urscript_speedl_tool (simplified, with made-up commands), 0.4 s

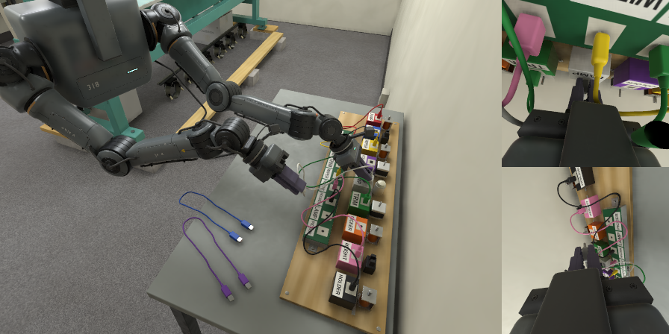R 118 546 494, 78 54 -31, -45 83 32, 12. L 365 662 647, 66 70 -27, 37 0 93, 12. Base. Camera 734, 0 69 72, 100 0 0

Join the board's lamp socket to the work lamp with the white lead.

right: speedl(in_tool([0.000, 0.000, 0.000, 0.00, 0.00, 0.00]), a=5)
right: rq_move(255)
left: speedl(in_tool([0.002, 0.001, 0.002, 0.00, 0.00, 0.00]), a=5)
left: rq_move(166)
set_base([0.000, 0.000, 0.000])
